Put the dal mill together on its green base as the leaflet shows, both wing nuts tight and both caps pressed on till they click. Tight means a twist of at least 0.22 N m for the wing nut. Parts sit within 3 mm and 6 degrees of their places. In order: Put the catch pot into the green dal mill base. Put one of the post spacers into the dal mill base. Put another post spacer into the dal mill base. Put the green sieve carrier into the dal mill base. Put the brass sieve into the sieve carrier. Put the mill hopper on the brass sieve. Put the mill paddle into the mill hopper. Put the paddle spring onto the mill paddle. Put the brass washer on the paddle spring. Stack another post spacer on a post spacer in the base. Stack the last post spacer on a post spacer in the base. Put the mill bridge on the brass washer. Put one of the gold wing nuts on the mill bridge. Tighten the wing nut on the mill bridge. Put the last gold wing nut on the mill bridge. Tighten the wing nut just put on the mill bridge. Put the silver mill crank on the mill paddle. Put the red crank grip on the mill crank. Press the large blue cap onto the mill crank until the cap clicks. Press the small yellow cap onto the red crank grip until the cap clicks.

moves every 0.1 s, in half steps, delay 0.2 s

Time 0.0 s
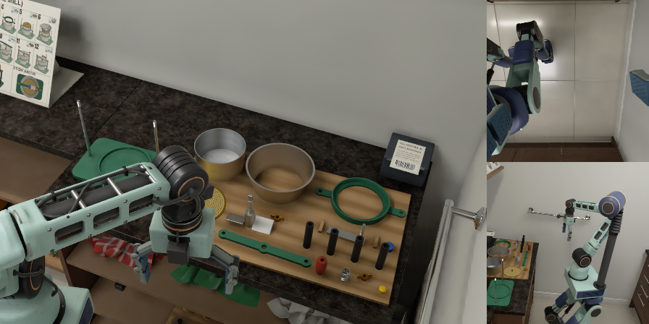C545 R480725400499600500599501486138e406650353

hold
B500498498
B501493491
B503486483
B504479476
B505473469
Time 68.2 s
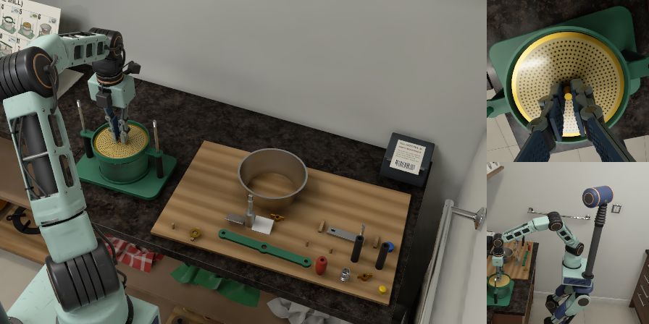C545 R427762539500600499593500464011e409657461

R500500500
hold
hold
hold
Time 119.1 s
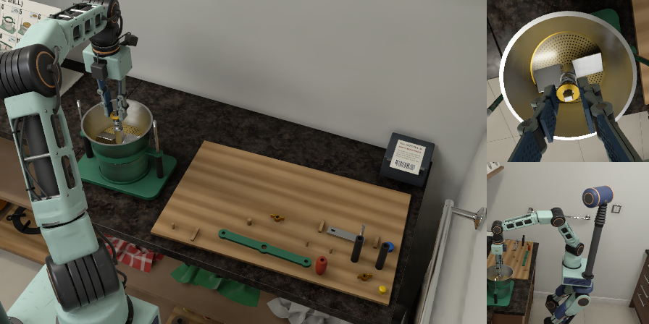C545 R426742538498600498593501464027e412652455

hold
R500498500492500503500
R500498502483500506500
R503502506477500509500
R503502506475500509500
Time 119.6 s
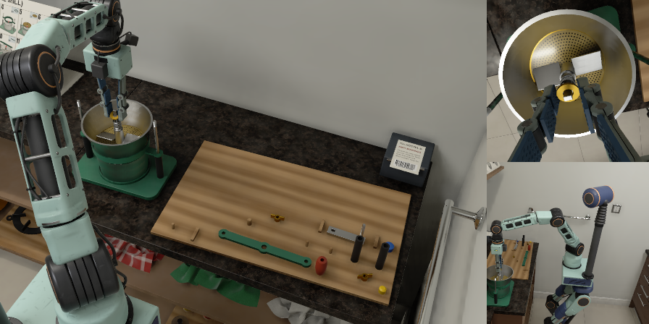C545 R426741538497600494593501464027e412653457

R502502504473500511500
R500502504473500511500
R500502502483500506500
R500502500
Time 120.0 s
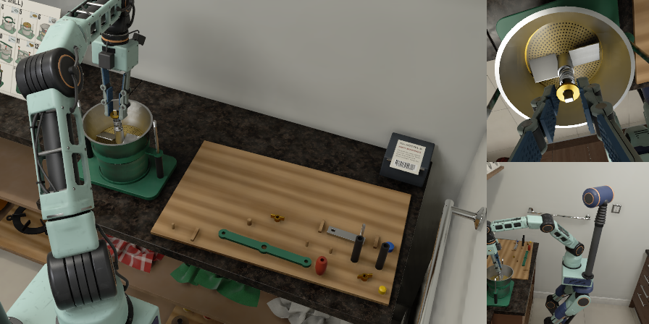C545 R427741540490596475593500464027e417663469

hold
hold
hold
hold
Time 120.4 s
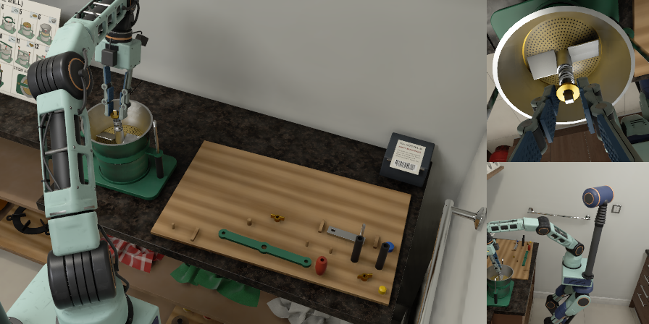C545 R427741540488595470593500464027e419669474

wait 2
R500502500
R500504500
hold
R500502500
R500502500
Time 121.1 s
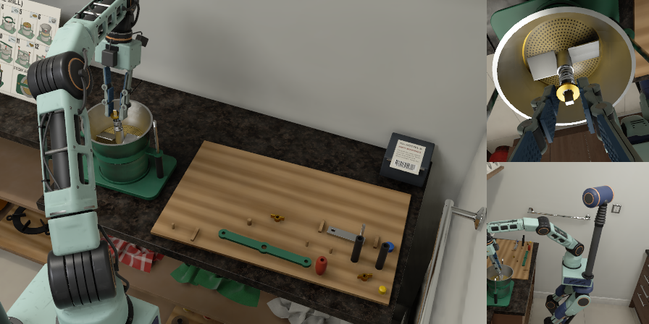C545 R427742540488595470593500464027e419669474

R500504500
R500506500
R500508500
R500508500
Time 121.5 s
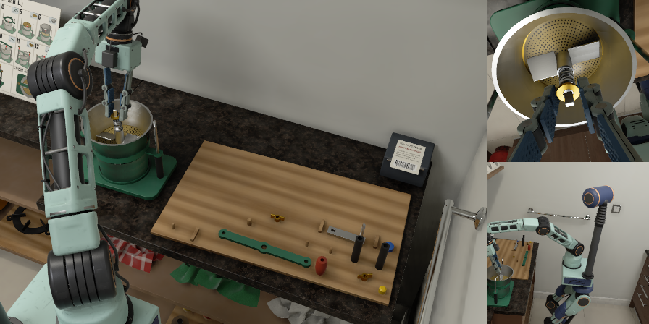C545 R427742540488595470593500464027e419669474

R500510500
R500512500
R500512500
R500510500
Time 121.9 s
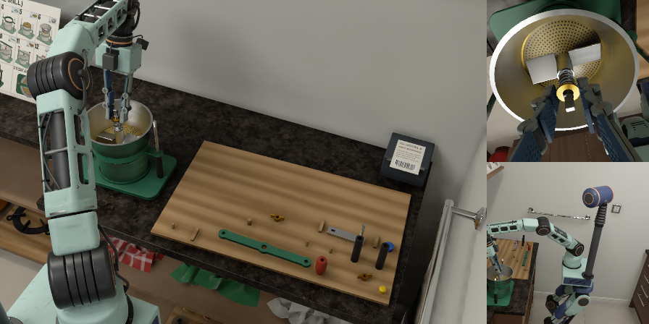C545 R427745540488595470593500464027e419669475

R500500500
hold
R500500500
hold
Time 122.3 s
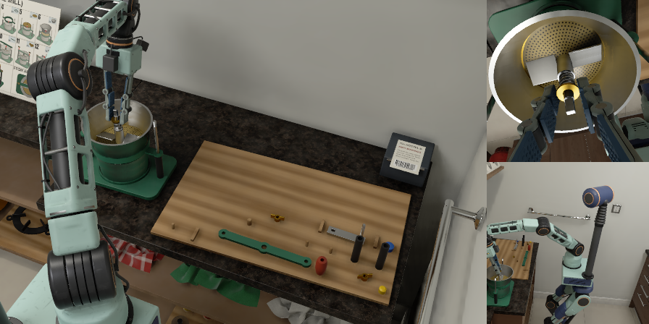C545 R427745540488595470593500464027e419669475

hold
hold
R500500500500500500515
R500500500500500502512
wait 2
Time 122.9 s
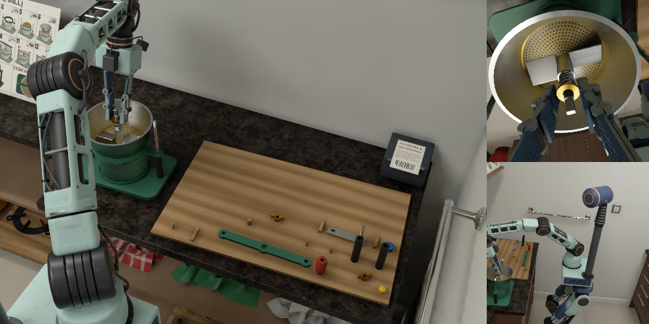C545 R427745540488595470593500464028e419669475

R500496500
R502478504
R507456505
R520434496502500498500
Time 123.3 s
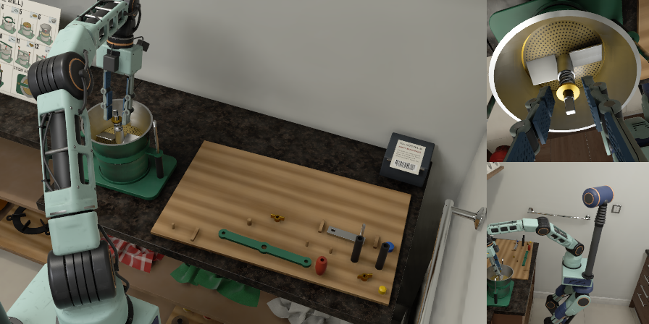C545 R427745540488595470593501464039e419669475

R536426482502500498493
R560442467504500498500
R582470458504500500500
R591492451504500500500
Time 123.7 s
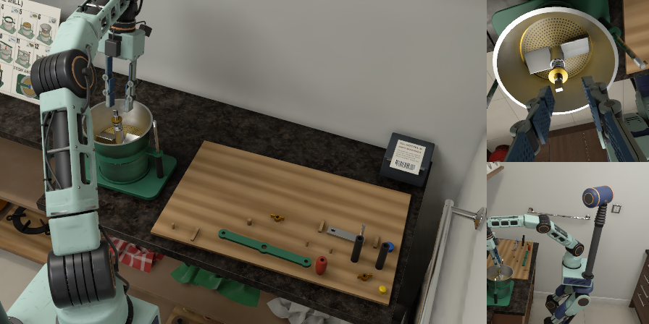C545 R431732539489595471593500464039e422665472

R593508451504500498500
R591516451504500496500e514470468
R593518451505500495500e515476472
R593518451e521478473
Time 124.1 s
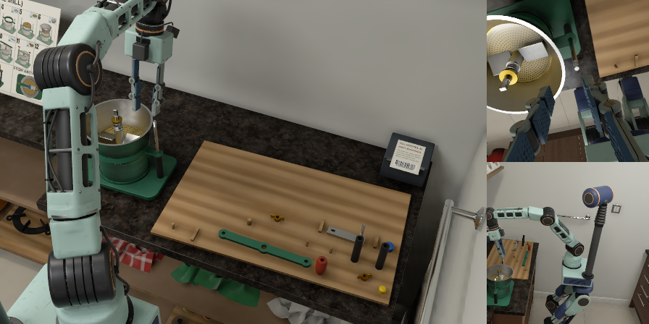C545 R450729529489596475593502464039e428656464

R593516451504498498500e525480477
R593516453505498495500e526484479
R593516451505500495500e526488481
R591516451506500497500e529490487
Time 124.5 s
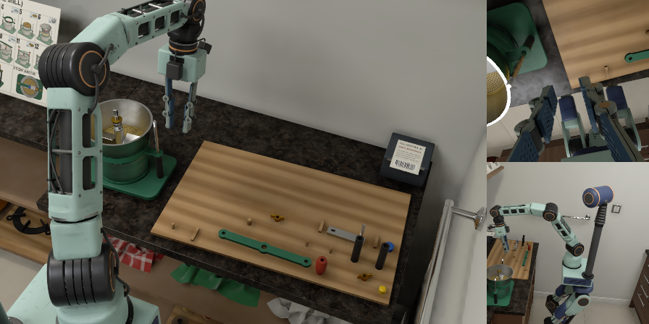C545 R470733518490597479593501464032e433651458

R593518451504500498500
R593518451504500496500
R591516451505500495500
R591516451506500497500
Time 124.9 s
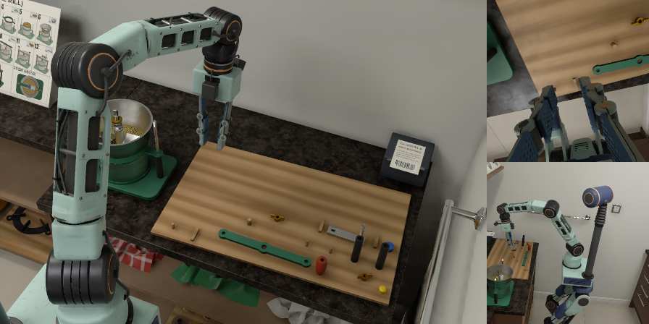C545 R491737507492598483593501464032e439649455

R593516451506500497500
R591518451504500498500
R591518451504500498500
R591518453505500495500e543516503
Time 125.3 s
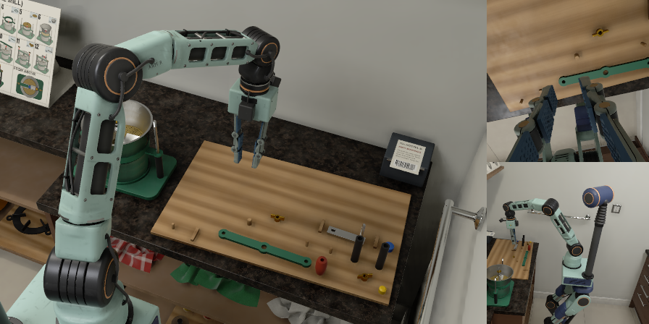C545 R511741497494599487593501464032e448649454

R591516451505500495500e545518503
R589516451506498497500e550518500
R593518451506500497500
R593518451504500496500
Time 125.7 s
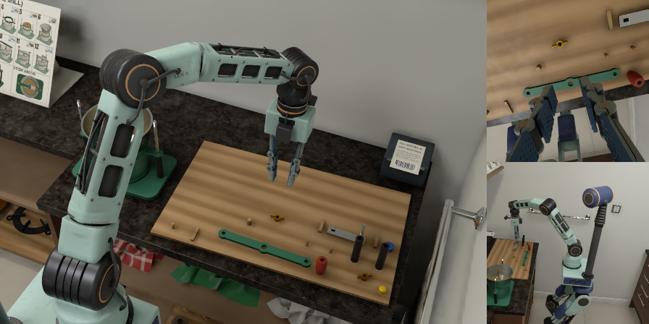C545 R531745486495599491593501464032e459652454

R591518451505500495500
R591518451506500497500
R591520451506500497500
R583528456506500497500
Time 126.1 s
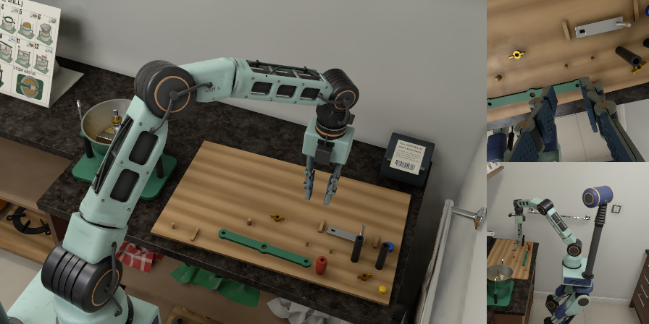C545 R552749475497600495594501465032e472658453

R572532461505500495500
R555538471
R536540482502500498500
R517534492502500498500
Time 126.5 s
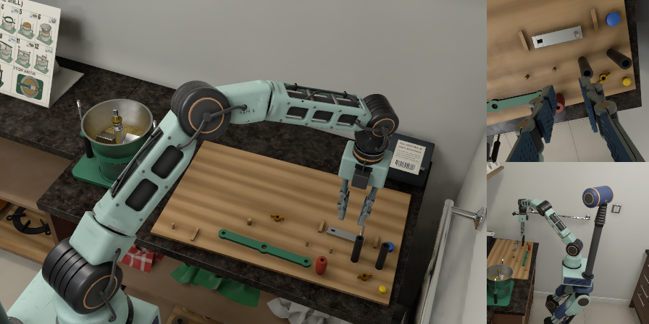C545 R570754465498600498594501465032e487666449

R505520495
R500508500
hold
hold
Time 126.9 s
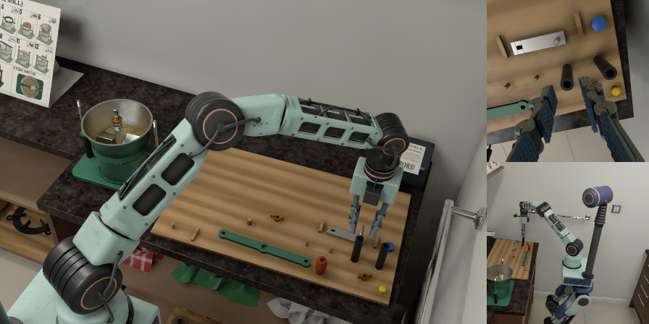C545 R575761463499600500594501465032e492670448

hold
R500514500e497506508
R498528500
R498530500
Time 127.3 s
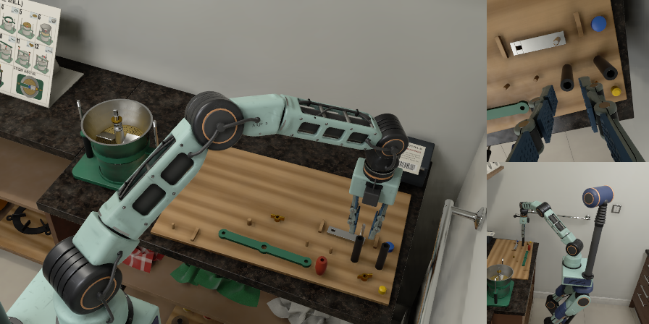C545 R575762463500600500594500465032e492670448

R500524500
R500518500
R500510500
hold
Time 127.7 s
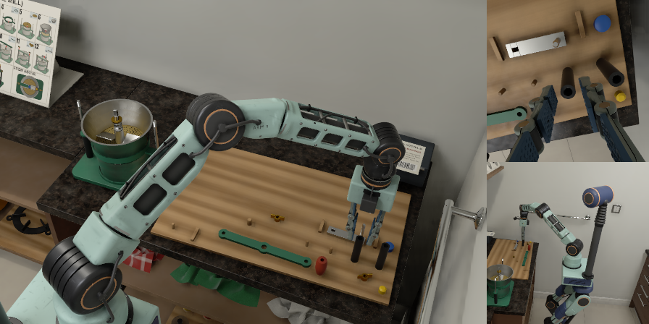C545 R575768463499600500594500465032e492672450

hold
R500500500500500498468
hold
R500500500
hold
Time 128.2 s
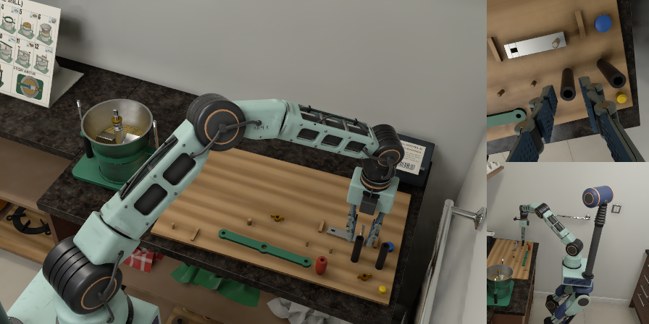C545 R575769463500600500594500465032e492672450

hold
hold
hold
hold
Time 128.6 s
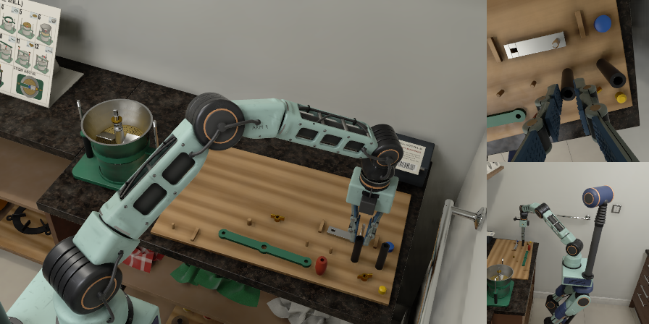C545 R575769463500600500594500465018e492672450

R500482500
R496462502
R477450513
R453448526
R432450538
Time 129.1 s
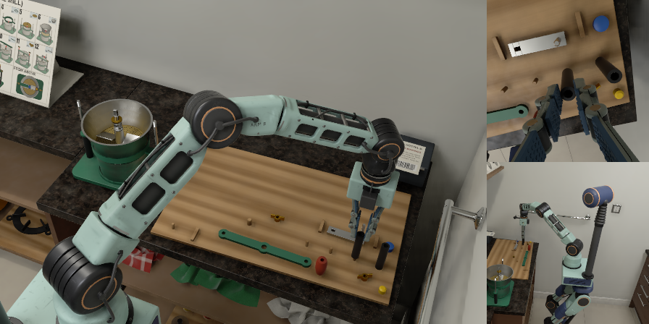C545 R574763463500600500593499464018e491670450

R417454546
R411458549e427454509
R409460549e428460505
R409462549e431464498
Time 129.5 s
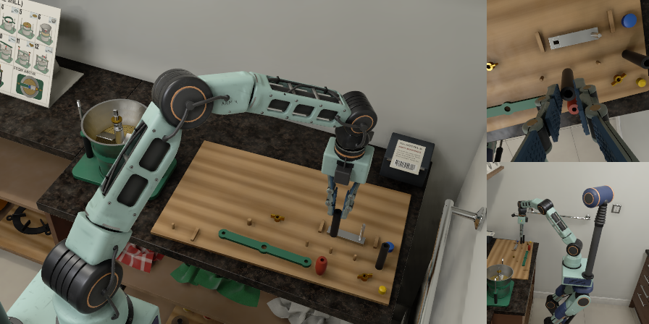C545 R558753472501600500594499465018e478660451

R409462549e435466494
R409462551e438468489
R409464551e442470487
R409464549e446474484
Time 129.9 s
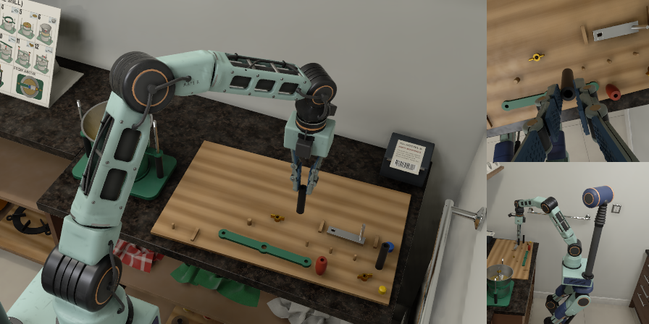C545 R538744483501600500594499465018e462651450

R409464549e450478482
R409464549e453482481
R411464551e458484483
R409466551e462486482
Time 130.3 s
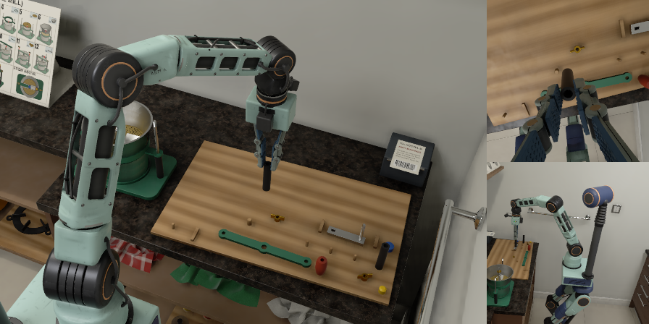C545 R518736493501600499594499465018e449644446

R409466551e466488484
R409466549e468492488
R411464549e469494492
R409464551502500502500
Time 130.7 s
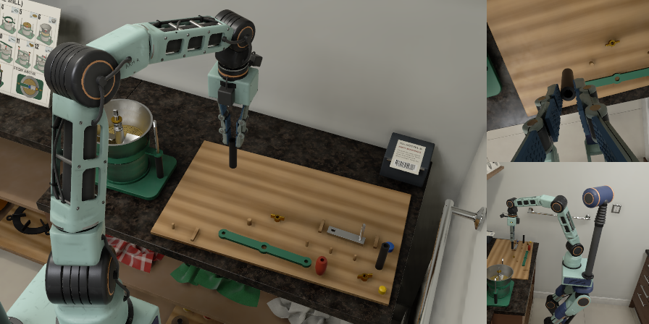C545 R498729504501600499594499465018e440641442

R407466551
R409468551
R409470551
R411472549
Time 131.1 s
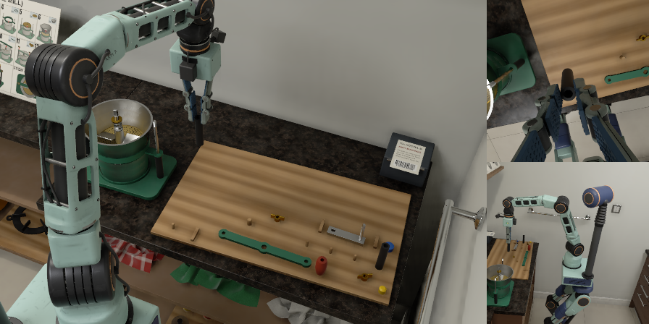C545 R478721515500600500594500465018e434640440

R417476544
R432484536
R445492531
R464500520
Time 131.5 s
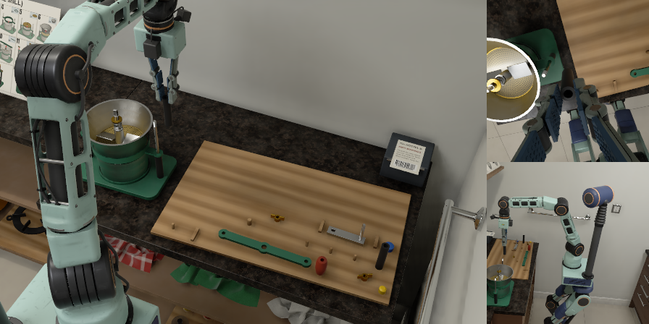C545 R459715525500600500594500465018e429641443

R481506512
R493504505
hold
hold
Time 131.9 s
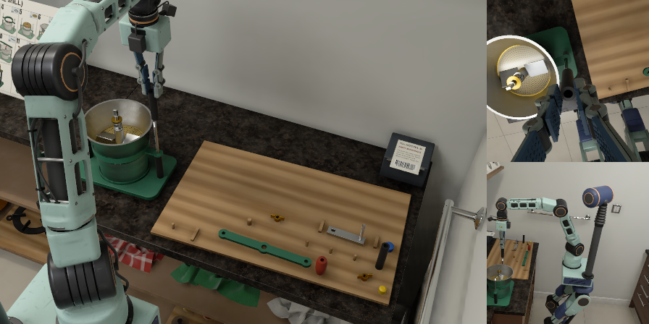C545 R452715529500600500594500465018e426643445

hold
R500502500
R500504500
R498506500
R498506500498500500500
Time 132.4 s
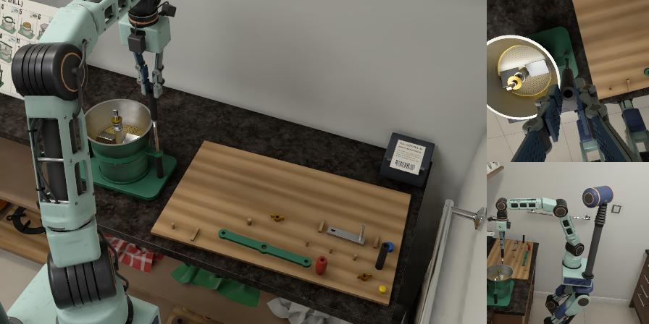C545 R452715529500600500594500465018e426643445

R498508500
R500510500
R500510498e492502503
R500510500
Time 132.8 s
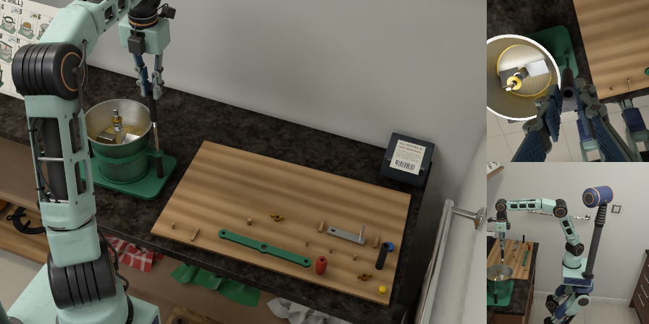C545 R452717529500600499594500465018e426643446

R500508500
hold
R500500500
hold
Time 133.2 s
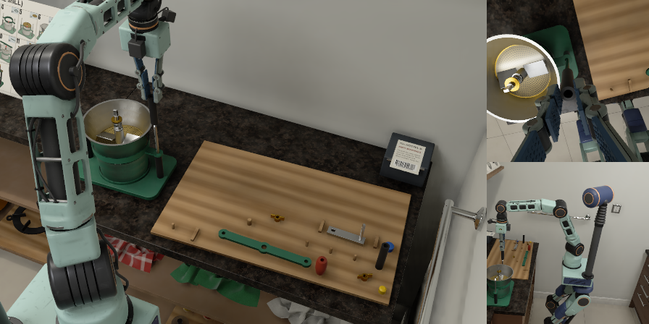C545 R452719529500600499594500465018e425643446

hold
R500520500
R500542500
R500564500
R500574500
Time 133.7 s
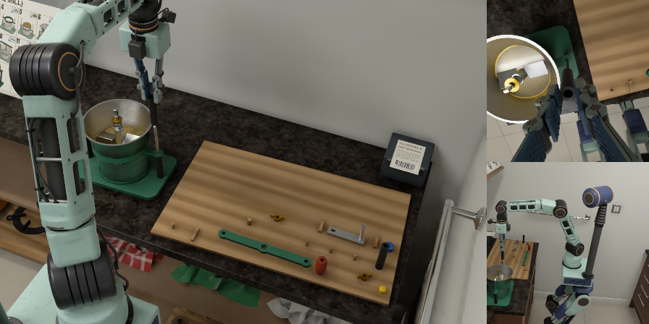C545 R452721529500600499594500465018e425644447

R500570502
R500562500
R500550500
R500538500
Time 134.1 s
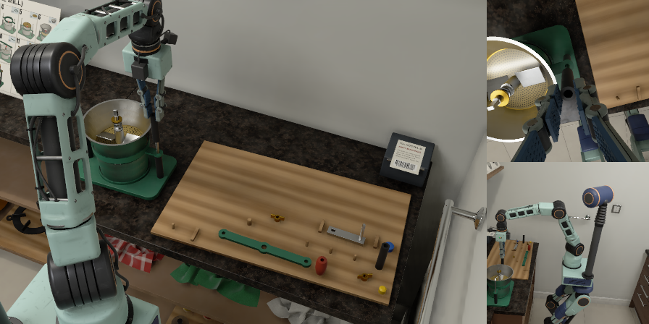C545 R452735529500600499593500465018e424645449

R500526500
R500514500
R500506500
hold
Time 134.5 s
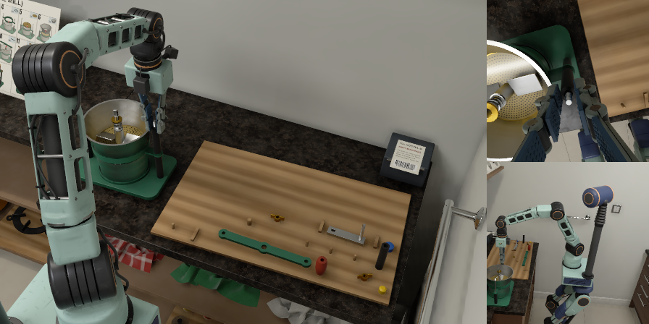C545 R452744529500600499593500465018e424647452

hold
R500502500500498500515
R500502500500498500512
hold
hold
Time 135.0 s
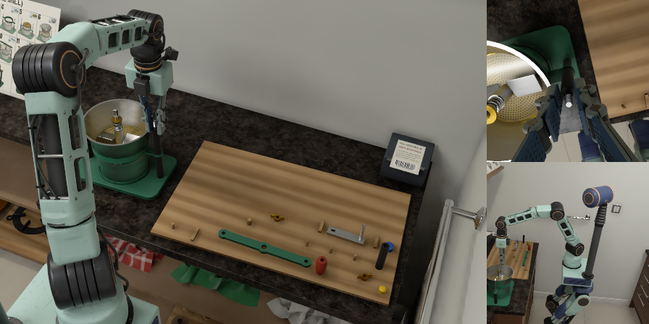C545 R452745529500600499594500465020e424647452

R498486500
R500464500
R513440494
R532424484
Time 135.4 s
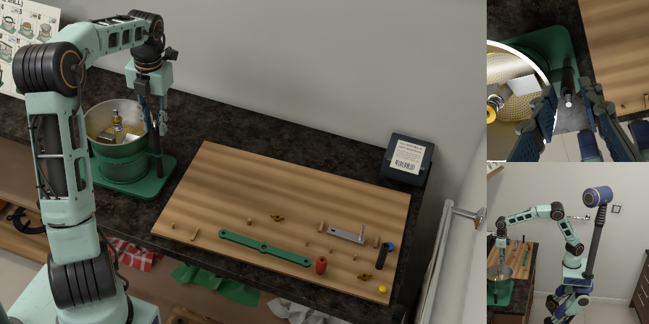C545 R452744529500600499594500465031e424647451

R557434469e517484474
R579464456
R593494451
R597512450
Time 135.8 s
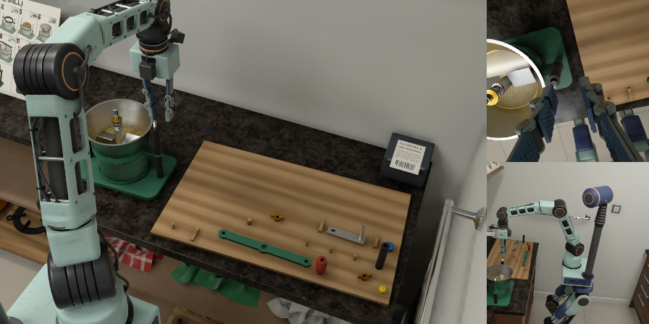C545 R458730526500600499594500465031e427643446

R597522448
R595522450
R597522448
R597524448
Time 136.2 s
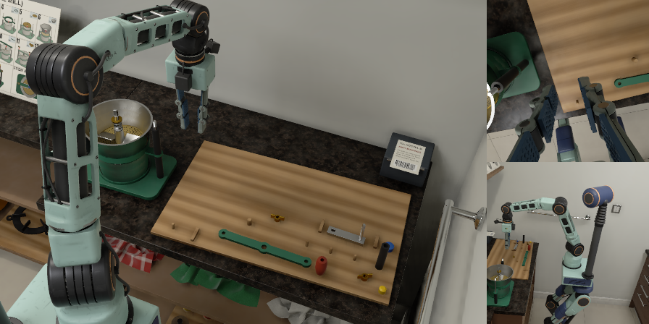C545 R479731515499600499594501465031e434641443

R595524450e530510515
R595522450e532512516
R595522449e538512516
R597522448
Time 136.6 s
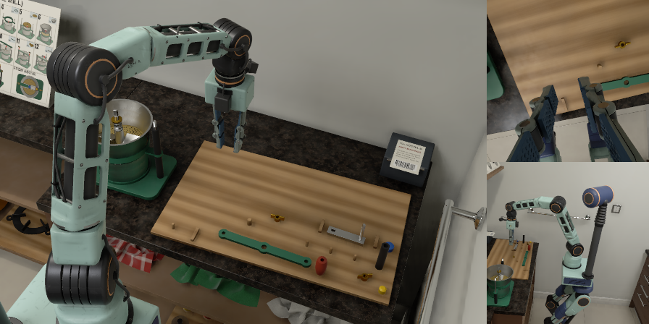C545 R500736504499600499594501465031e441643445

R597522448
R595524450
R597524448
R595522450
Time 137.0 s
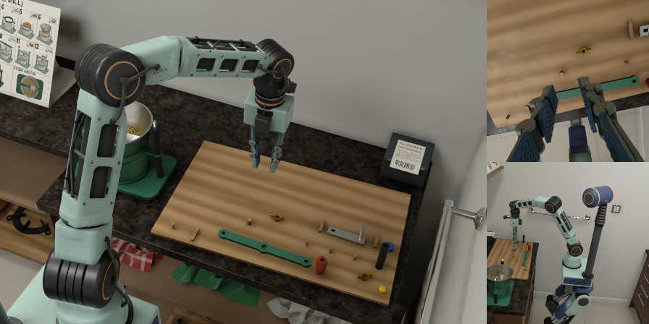C545 R521741493499600500594501465031e451646448

R597522448
R595522449e563536509
R595524449e567540506
R595524450e572544499
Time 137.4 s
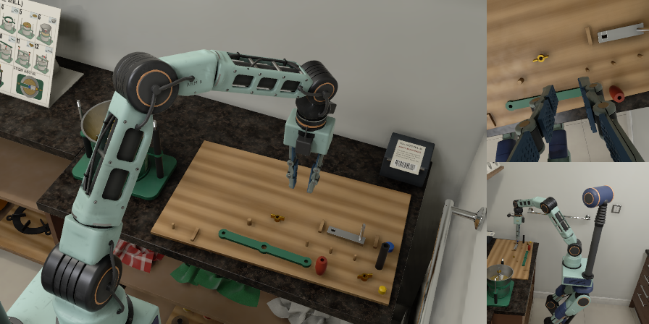C545 R543746482499600499594501465031e465652451

R597522448e575546491
R595522449502502500500e577550487
R593524451
R589528453
